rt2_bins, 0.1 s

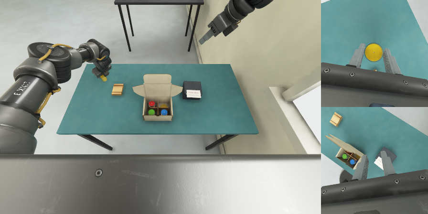R 609 -184 426, 36 35 -86, 71 -70 1, 30. L 728 410 103, 35 44 -82, 78 -62 0, 43. Base. Head 0 60. Camera 117 2 715, 50 0 -87, 0 -100 0

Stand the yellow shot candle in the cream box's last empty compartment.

0 128 128 128 128 128 128 185 128 128 128 128 128 128 176 116 128 128 128 128
